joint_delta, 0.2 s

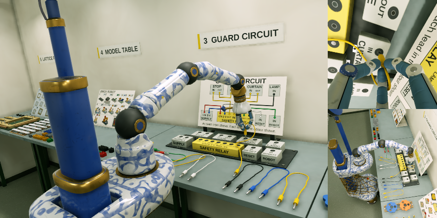R joints 7 62 -10 51 11 58 -5, 716 -126 852, 17 -3 -99, 97 -18 17, 7, tips 0 -12 147, 10 6 147, -10 6 147. Torso joints 499. Base. Camera -553 -697 1322, 73 64 -24, 63 -77 -12

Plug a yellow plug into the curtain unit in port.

R500497500511500492498493t500502499i497498499m503499499 B500500500
